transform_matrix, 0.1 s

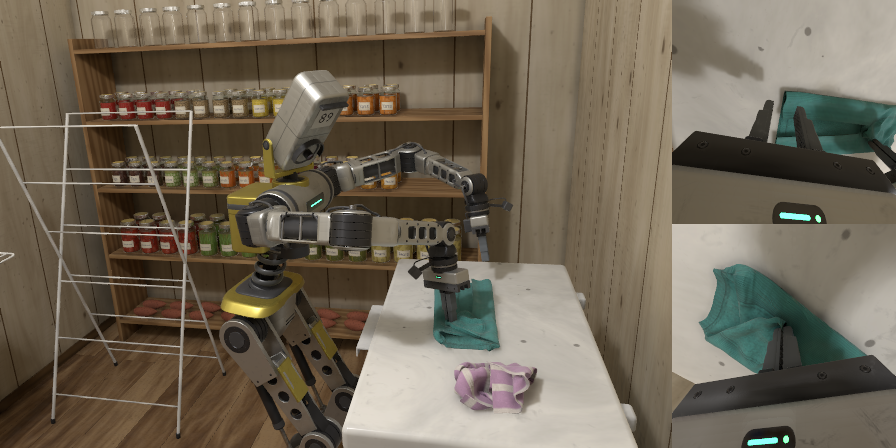R 501 -99 879, 16 -10 -98, -84 51 -19, 2. L 546 202 931, 21 -18 -96, 11 -97 21, 30. Base. Camera 724 -1401 1535, -35 89 -30, 93 36 -4
right matrix: -0.520 -0.840 0.157 0.501 -0.854 0.510 -0.100 -0.099 0.003 -0.186 -0.983 0.879; gripper: 0.002
left matrix: 0.973 0.106 0.206 0.546 0.144 -0.973 -0.181 0.202 0.181 0.206 -0.962 0.931; gripper: 0.030
base: 0.000 0.000 0.000

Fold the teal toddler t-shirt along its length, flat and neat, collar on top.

right matrix: -0.474 -0.871 0.127 0.502 -0.880 0.466 -0.088 -0.100 0.017 -0.153 -0.988 0.890; gripper: 0.001
